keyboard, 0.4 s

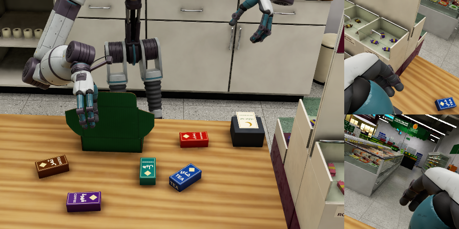R -242 891 1226, 19 87 -45, -3 -45 -89, 85, tips 21 6 154, 30 111 155, 6 110 155. L 280 696 1538, -57 78 -25, -67 -27 69, 84, tips 21 -6 153, 30 -110 155, 6 -110 155. Base. Camera 1152, 1 58 82, 100 -2 0

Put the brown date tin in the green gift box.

R> a10 r2 s3 k5 q5 j3 L> a39 s18 i3 e1
